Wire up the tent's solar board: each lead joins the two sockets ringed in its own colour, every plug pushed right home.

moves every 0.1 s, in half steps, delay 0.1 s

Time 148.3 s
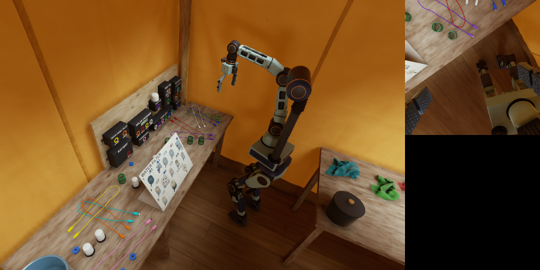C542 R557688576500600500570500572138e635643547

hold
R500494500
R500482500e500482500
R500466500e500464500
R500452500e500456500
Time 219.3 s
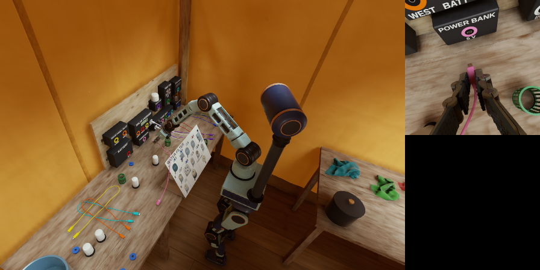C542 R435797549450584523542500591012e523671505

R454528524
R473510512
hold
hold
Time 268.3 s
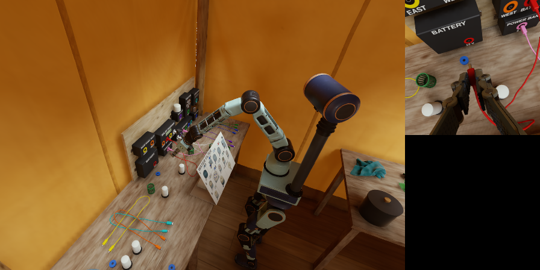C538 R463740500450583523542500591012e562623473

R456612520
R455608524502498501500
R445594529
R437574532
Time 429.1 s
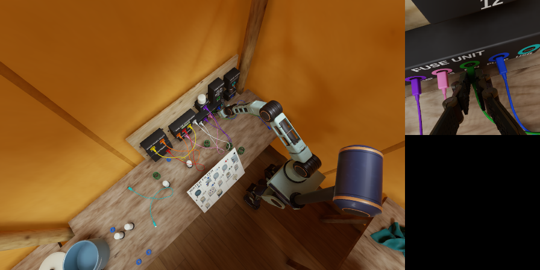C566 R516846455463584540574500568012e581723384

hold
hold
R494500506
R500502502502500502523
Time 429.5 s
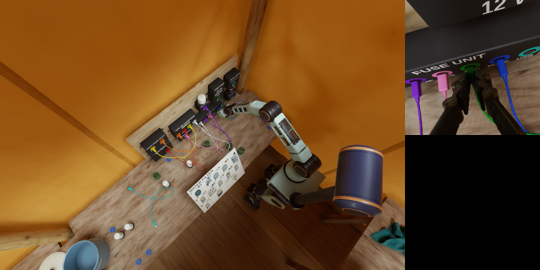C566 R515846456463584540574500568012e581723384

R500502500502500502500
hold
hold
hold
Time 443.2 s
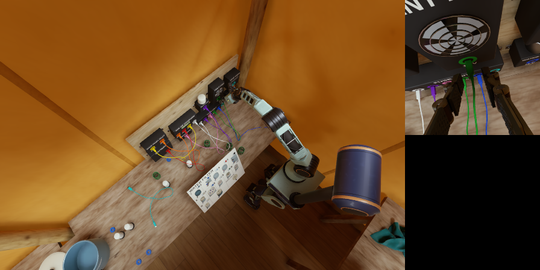C566 R528805459463583542575500566035e576703360

R595518423500540500500e524448438
R599524423500556498500
R597530429498566498500
R596530437498574498500
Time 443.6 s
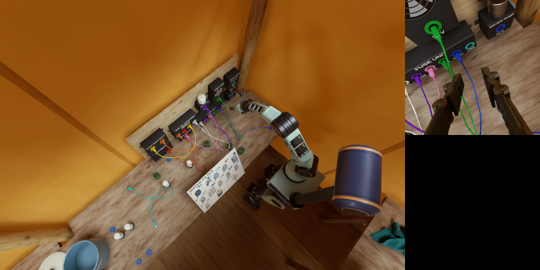C566 R549809443478583551592500539035e581692347

R597528451500576498500
R593522459500576498500
R594520469500578498500
R595520477502578496500
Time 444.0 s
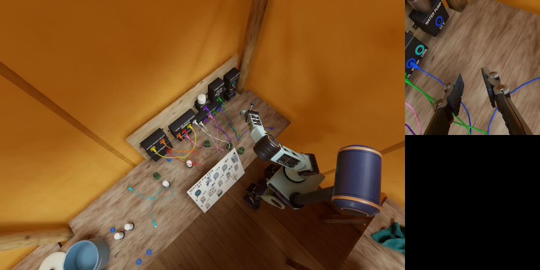C566 R570815432508584554599501484035e562704325

R595520483502578496500e426640475
R595522489500576498500e447622512
R598524491500576498500
R600526493500576498500
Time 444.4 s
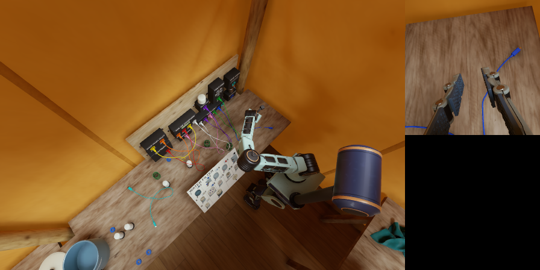C566 R590820429537584540574500433035e546731319

R602530491500576500500
R602538491500574500500
R600556491500572500500e509568600
R590574492500568500500e519576605
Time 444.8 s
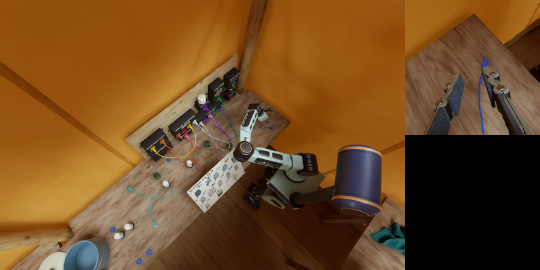C566 R612827427553584514526499404035e544747336

R562590494502556500500
R534594496502542500500
R512582495500524500500
R502560498
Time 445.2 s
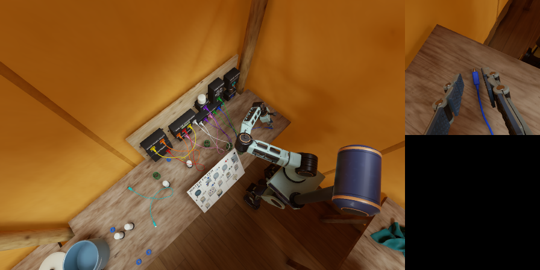C566 R624847426555583493488499401035e549762355

R498530500502500502500
hold
R500500500
hold
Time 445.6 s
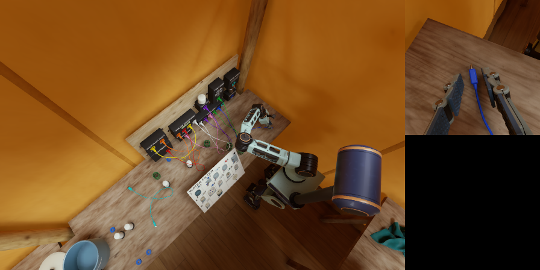C566 R624852426554584492486500401035e550767357

R500500500500500500486
R502504500500502500500
R502508502500504500500
R502510502500506500500
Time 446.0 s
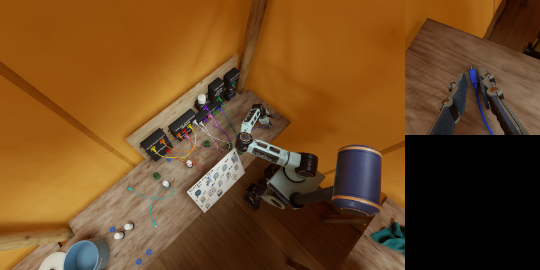C566 R624853426554584492485500401021e550767358

R504510502502506500500e504518506
R502510500e502514502
R500512500
R500512500
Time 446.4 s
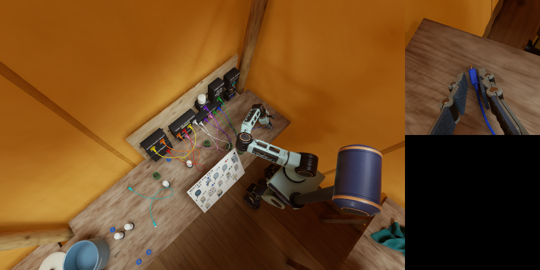C566 R625855426554584491482500402021e551769359

R500512500
R500510500
R500510500
R500512500
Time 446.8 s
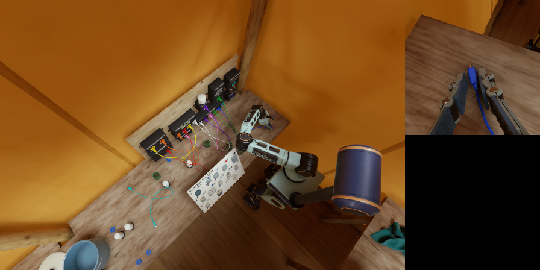C566 R625858426554584491482500402021e551770359

R500512500
R500500500
hold
hold
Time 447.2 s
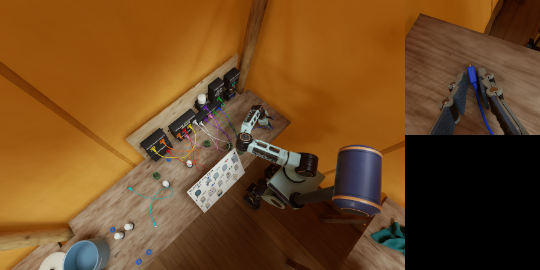C566 R625859426554584491482500402021e551771359

hold
hold
hold
R500500500500500500479
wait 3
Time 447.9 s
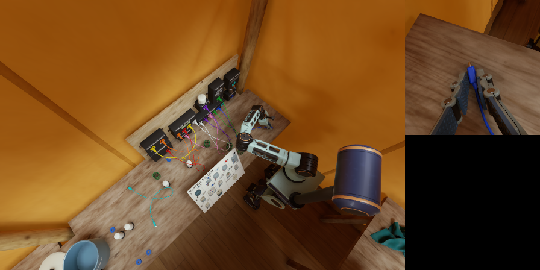C566 R625859426554584491482500402013e551771359

hold
hold
hold
hold
R500478500498500500500
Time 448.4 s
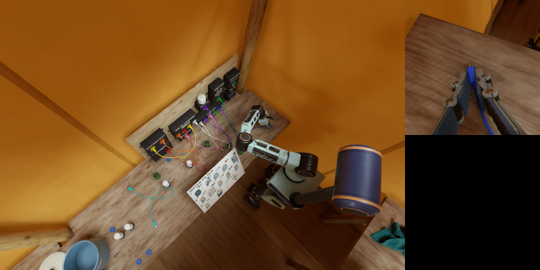C566 R625859426554584491482500402012e551771359

R496454506498496500500
R482440527500480500500
R467444548500458500500
R458464563500440498500e486472469
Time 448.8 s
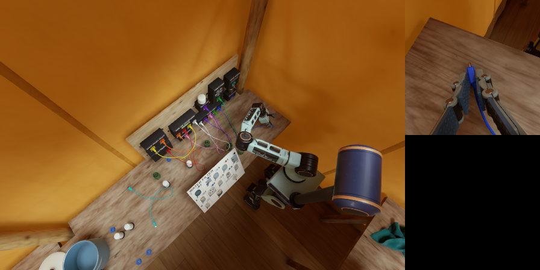C566 R623851429554584494489500401012e550765358

R457484567500430498500e486480467
R458496563500426500500e490472475
R460500557500424500500
R460500553500424500500
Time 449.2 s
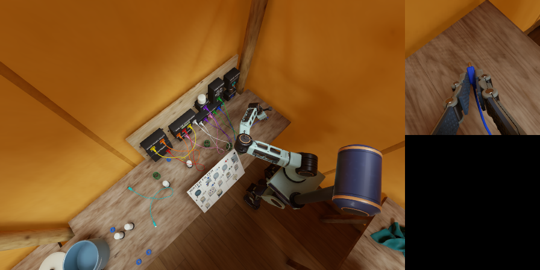C566 R614845443551584520538499407012e547759352

R461498547500428502500
R468498530500444502500e526412522
R479498513500460500500
R480500507500468500500
